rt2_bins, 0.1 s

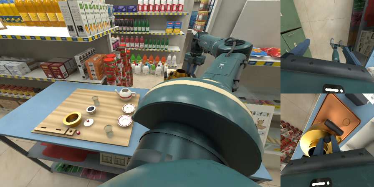R 67 -806 1056, 0 -1 -100, -91 41 0, 24. L 452 370 1133, 0 0 -100, 0 -100 0, 110. Base. Head -63 38. Camera 69 -76 1384, 36 -70 -62, -89 -46 0

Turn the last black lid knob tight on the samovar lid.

0 128 128 128 127 127 90 214 128 128 128 128 128 128 0 128 128 128 128 128
